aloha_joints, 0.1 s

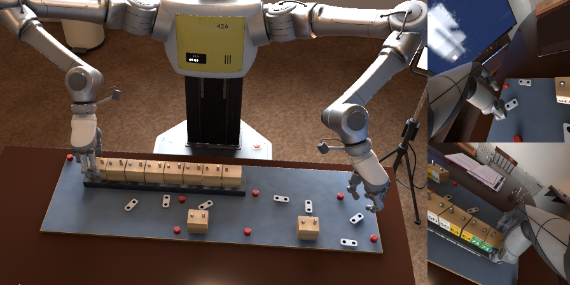R joints 100 89 -111 139 48 -51 90, 562 -283 80, 1 7 -100, 100 0 1, 57, tips 13 13 134, 26 86 136, 7 87 136, -11 46 65. L joints 100 84 -111 118 56 -68 104, 650 437 86, 4 3 -100, -77 -64 -5, 14, tips 16 -29 122, 18 -72 124, 7 -47 80, -11 -43 72. Torso joints 502. Base. Camera 1442 102 1116, -69 -5 -72, -7 100 1
[1.737, 1.469, -1.934, 2.054, 0.982, -1.192, 1.820, 0.13, 0.016, -0.029, 0.122, 0.018, -0.072, 0.124, 0.007, -0.047, 0.080, -0.011, -0.043, 0.072, 1.752, 1.554, -1.940, 2.419, 0.843, -0.896, 1.565, 0.55, 0.013, 0.013, 0.134, 0.026, 0.086, 0.136, 0.007, 0.087, 0.136, -0.011, 0.046, 0.065, 0.502, 0.000, 0.000, 0.000]

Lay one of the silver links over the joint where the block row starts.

[1.737, 1.470, -1.933, 2.053, 0.983, -1.190, 1.818, 0.13, 0.016, -0.029, 0.122, 0.017, -0.072, 0.124, 0.007, -0.047, 0.081, -0.011, -0.044, 0.071, 1.873, 1.582, -1.938, 2.402, 1.018, -0.897, 1.424, 0.58, 0.013, 0.012, 0.134, 0.026, 0.089, 0.136, 0.007, 0.090, 0.136, -0.011, 0.045, 0.070, 0.502, 0.000, 0.000, 0.000]
